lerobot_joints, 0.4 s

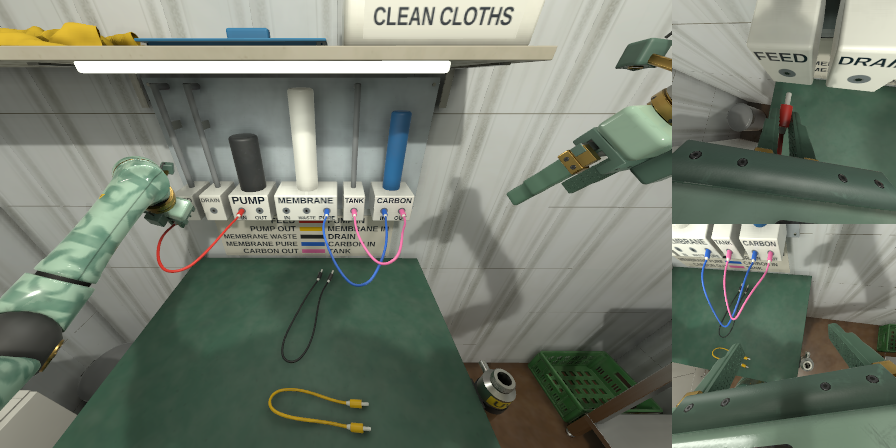R joints 107 70 -61 116 137 -117 69, 427 -307 486, 52 20 -83, 34 -94 -1, 110. L joints 63 37 -29 75 62 -109 37, 648 435 289, 53 29 -80, 0 -94 -34, 13. Torso joints 422. Base. Head 0 33. Camera 129 0 619, 84 0 -55, 0 -100 0
{"right_j1.pos": 107.3, "right_j2.pos": 69.7, "right_j3.pos": -60.9, "right_j4.pos": 116.4, "right_j5.pos": 136.9, "right_j6.pos": -117.2, "right_j7.pos": 69.3, "right_grip.pos": 100, "left_j1.pos": 62.9, "left_j2.pos": 36.7, "left_j3.pos": -28.6, "left_j4.pos": 75.0, "left_j5.pos": 61.6, "left_j6.pos": -109.0, "left_j7.pos": 37.0, "left_grip.pos": 12, "t1.pos": 422.0, "forward.pos": 0.0, "left.pos": 0.0, "turn_left.pos": 0.0, "pan.pos": 0.0, "tilt.pos": 33.1}

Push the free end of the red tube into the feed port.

{"right_j1.pos": 107.3, "right_j2.pos": 69.7, "right_j3.pos": -60.9, "right_j4.pos": 116.4, "right_j5.pos": 136.9, "right_j6.pos": -117.2, "right_j7.pos": 69.4, "right_grip.pos": 100, "left_j1.pos": 64.2, "left_j2.pos": 36.3, "left_j3.pos": -28.9, "left_j4.pos": 72.5, "left_j5.pos": 60.4, "left_j6.pos": -106.3, "left_j7.pos": 34.4, "left_grip.pos": 0, "t1.pos": 422.0, "forward.pos": 0.1, "left.pos": 0.0, "turn_left.pos": 0.0, "pan.pos": 0.0, "tilt.pos": 33.1}
